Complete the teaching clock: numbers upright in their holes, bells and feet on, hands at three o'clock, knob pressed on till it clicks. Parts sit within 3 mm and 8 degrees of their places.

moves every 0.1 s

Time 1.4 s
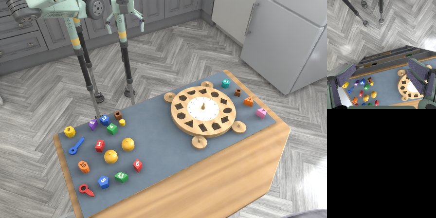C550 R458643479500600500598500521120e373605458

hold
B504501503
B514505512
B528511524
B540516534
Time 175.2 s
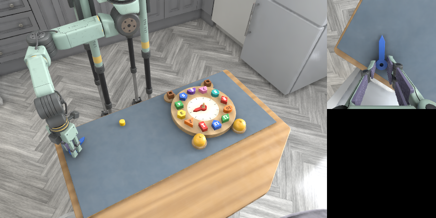C550 R410702371500600500591500458028e376643456

R500491500
R500481500
R503466501500505500500
R510455503500511500500
R530459511501520500500
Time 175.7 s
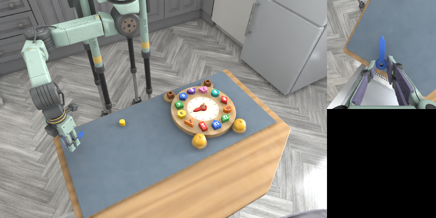C550 R410692372500600500589500454028e376637455

R550471519501528500500e505488493
R562486524501532500500e506493491
R566495526501533499500
R567499526501533499500
R569500527501534499500
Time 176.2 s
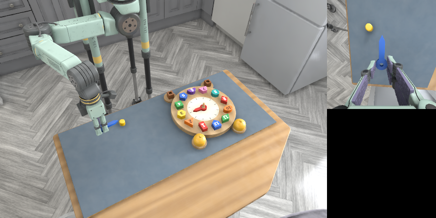C550 R442681384499600500549500413028e381631449

R567501526500533499500
R568501526500533499500
R567501526501532499500
R568501526501533499500
R567500526500533500500
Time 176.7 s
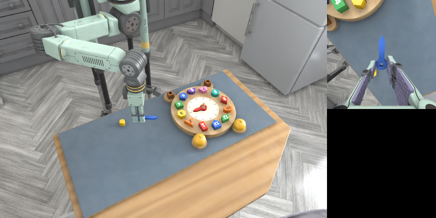C550 R478681397500600500491500400028e395624434

R566500526500533500500
R568500526500533499500
R567500525500533499500e553489473
R566500525500533499500e557490476
R565500525500532499500
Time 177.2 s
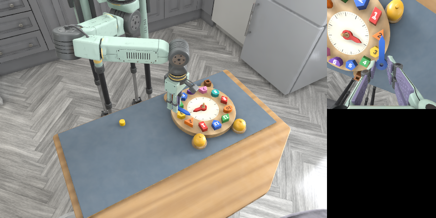C550 R513681411499600500437499423028e423617419

R561500523500530499500
R554502521500527499500
R544505516500523499500
R533508512500518499500
R519510507500510499500
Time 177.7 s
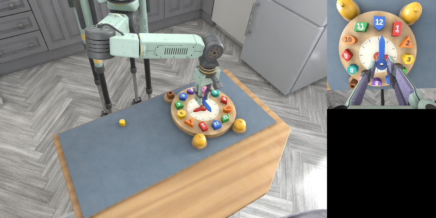C550 R539683421500600500409500458028e449613414

R506511502
R500508500
R499504499500500500500
hold
R500500500
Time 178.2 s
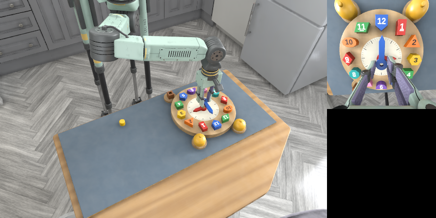C550 R540686421500600500408500461028e450614414

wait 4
R501501500500499500500
R501502500
R500503500
R500504500
R500505500
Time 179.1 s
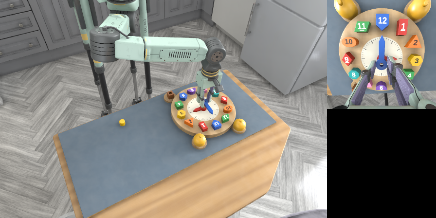C550 R540687421500600500408500460028e451615413

R500505500
R500506500
R500507500
R500506500
R500506500
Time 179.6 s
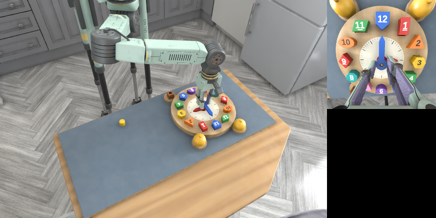C550 R540690421500600500409500460028e451616413

R500506500
R500506500
R500505500
R500503500
R500502500
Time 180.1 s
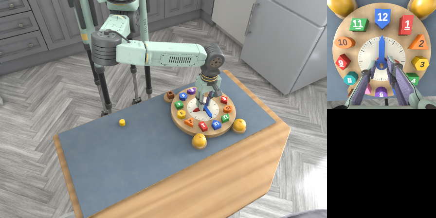C550 R540693421500600500408500460028e451617413

hold
hold
R500500500500500500510
R500500500500500500509
hold
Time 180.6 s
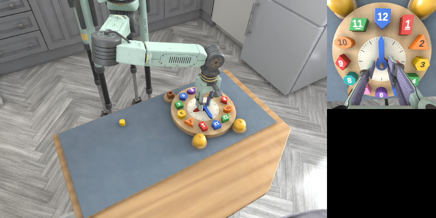C550 R540693421500600500409500460036e451617413

hold
hold
R499494500
R498486500
R486482497
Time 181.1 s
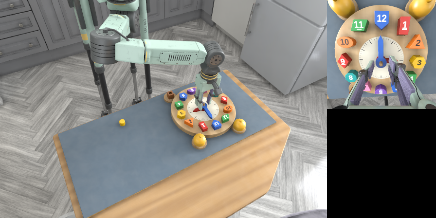C550 R540690421500600500409500460037e451616413

R468482494500501500500
R450487490
R438493488500501500500e437499514
R434498488501502500500
R432500487
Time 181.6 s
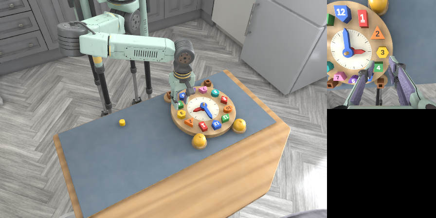C550 R511685416501600500407501462037e424613419

R432500487
R431501487500501501500
R431501487500502501500
R432500487500502501500
R435501488
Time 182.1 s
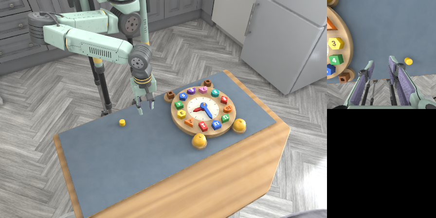C550 R479685410501600500407501464037e393615439

R440502489500501501500
R449504490
R459506492500501501500
R474508495
R487510497500501500500e494510506
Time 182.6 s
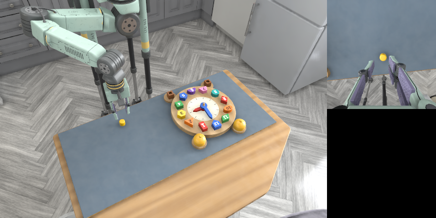C550 R454688405500600500406500466037e379618455

R496508499
R499504500
hold
hold
R500508499
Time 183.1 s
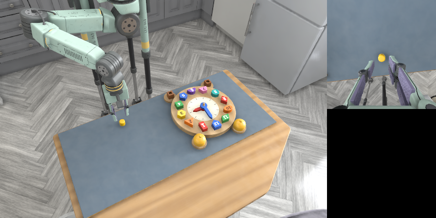C550 R454690405500600500406500466037e378621456

R500516499
R500522500
R500523500
R500519500
R500512500
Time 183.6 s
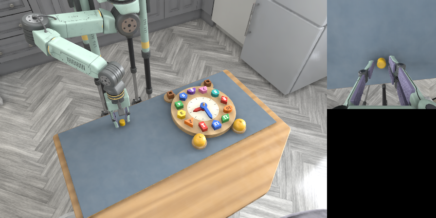C550 R454700405500600500406500466037e378625454

R500506500
hold
R500500501
hold
R500499500500500500476
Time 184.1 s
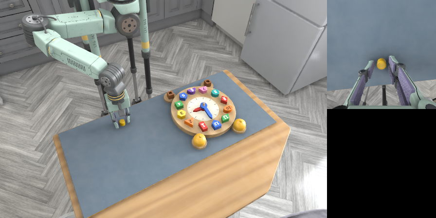C550 R454701405500600500406500466037e378626454

hold
hold
hold
hold
hold
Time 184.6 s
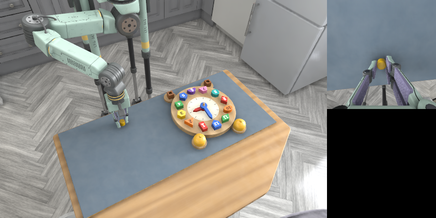C550 R454701405500600500406500466022e378626454

hold
hold
R500499500
R500492500
R500482500
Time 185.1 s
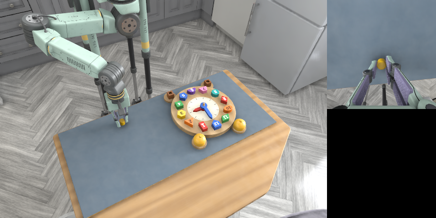C550 R454699405500600500406500466022e378625454

R501468500
R507458502
R527459505500499500500
R548469509
R562483511501498501500
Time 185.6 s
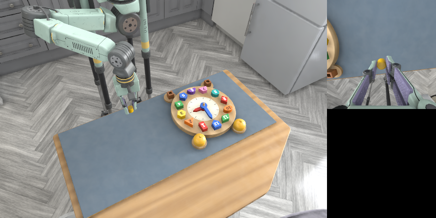C550 R467681408500600499406500465022e384615450

R567494512
R568499513
R568500513500499499500
R568500513e555498462
R567500513500498499500e556514462
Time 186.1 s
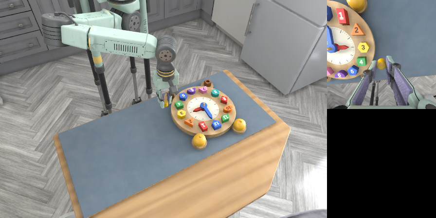C550 R503680414499600500407499463022e411610427

R568500513e560517465
R566501512e562510473
R560501511499499499500e558501483
R554502510
R541506507500499499500
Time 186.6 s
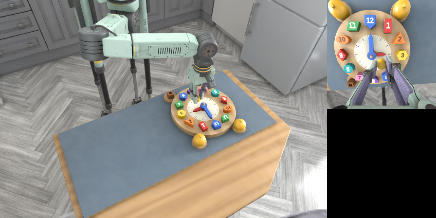C550 R534681420499600500408499461022e442614415

R530508505
R517511503
R506511501
R500508500
hold
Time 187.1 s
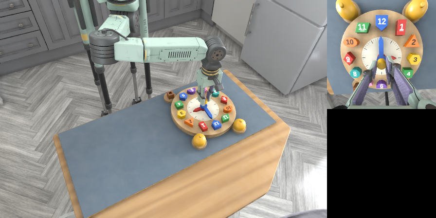C550 R540685421500600500408500461022e450616413

hold
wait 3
R500501500499500500500
R500502501
R500502501
R500503500
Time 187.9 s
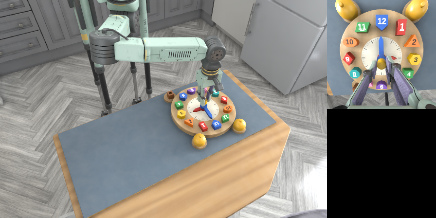C550 R540686422500600499408500461022e450616413

R500505500
R500506500
R500506500
R500506500
R500505500
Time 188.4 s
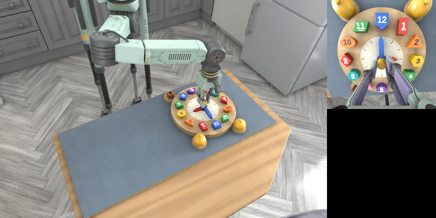C550 R540689422500600500408500461022e451618413

R500504500
R500504500
R500505500
R500506500
R500507500
R500508500
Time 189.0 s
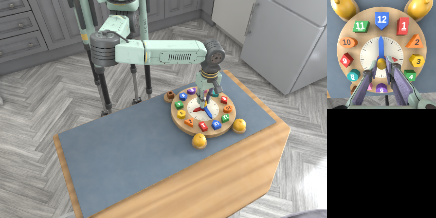C550 R540689422500600499408500461022e451618413

R500509500
R500509500
R500510500
hold
hold
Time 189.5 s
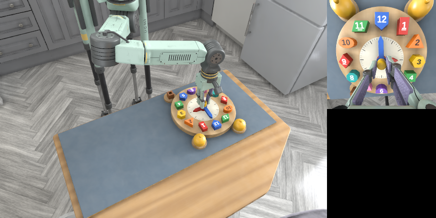C550 R540690421500600499408500461022e451618412

R500509500
hold
R500507500
R500503500
R500499500
R500498501
hold
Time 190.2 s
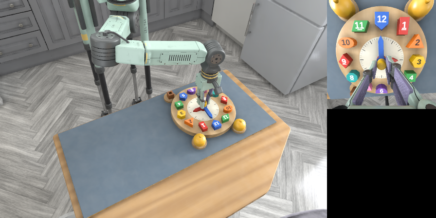C550 R540690421500600499408500461022e451618413

hold
R500500500
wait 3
R500500500500500500538
hold
hold
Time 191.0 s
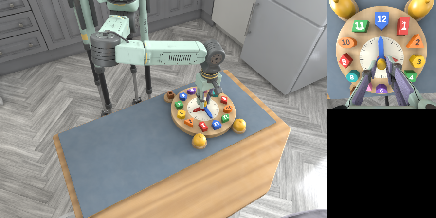C550 R540690421500600499408500461028e451618413

hold
hold
hold
hold
hold
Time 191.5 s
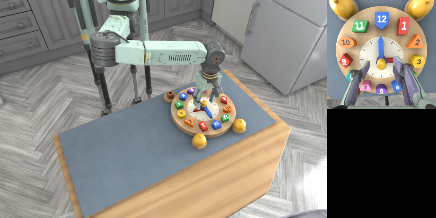C550 R540690421500600499408500461060e451618413

R500499500
R500491500
R500481500
R499467501
R499455503
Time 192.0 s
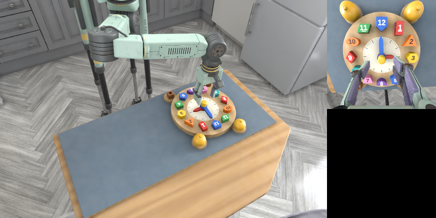C550 R540680422500600499408500461060e450614414

R495444510e495486505
R490442519501500500500e493491504
R484458529e490490505
R481481537e488490505
R483496533
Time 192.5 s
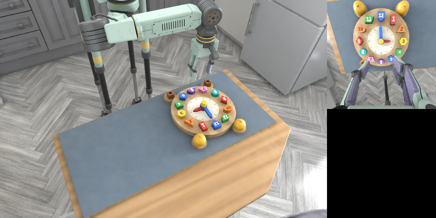C550 R533659435501600499408501461060e445607417

R488500523
R494500511
R498501504
hold
hold
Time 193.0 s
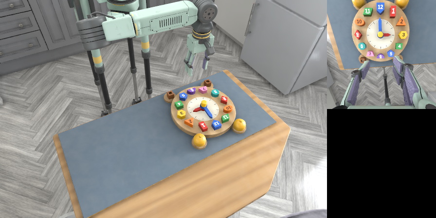C550 R531659439500600500408500461060e443606417

R500500500
hold
hold
hold
hold
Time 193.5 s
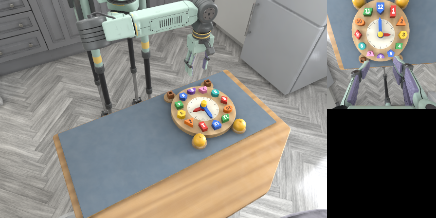C550 R531659439500600500408500461060e443606417

hold
hold
hold
hold
hold
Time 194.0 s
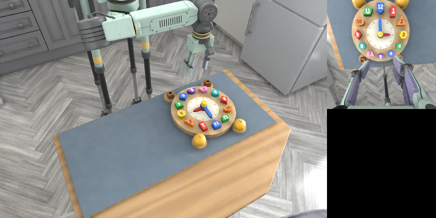C550 R531659439500600500408500461060e443606417

done
